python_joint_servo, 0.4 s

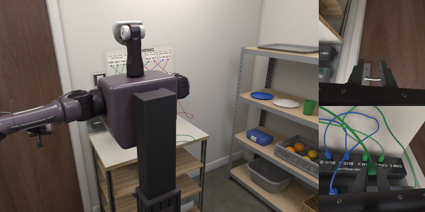R joints 75 37 -78 97 -69 -33 127, 596 -97 200, 52 12 -85, -21 98 0, 17. L joints 86 104 -107 125 -22 -12 86, 484 368 211, 74 -18 -65, 23 97 -1, 31. Torso joints 783. Base. Camera -783 367 792, 81 -46 -36, -50 -87 -2
right.servo_j([1.317, 0.642, -1.353, 1.696, -1.212, -0.575, 2.223])
right.gripper.move(0.017)
left.servo_j([1.502, 1.808, -1.861, 2.187, -0.378, -0.209, 1.502])
left.gripper.move(0.031)
torso.move(0.783)
base.move(0.000, 0.000, 0.000)

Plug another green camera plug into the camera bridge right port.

right.servo_j([1.363, 0.487, -1.342, 1.488, -1.299, -0.639, 2.388])
right.gripper.move(0.000)
left.servo_j([1.502, 1.808, -1.861, 2.189, -0.378, -0.210, 1.502])
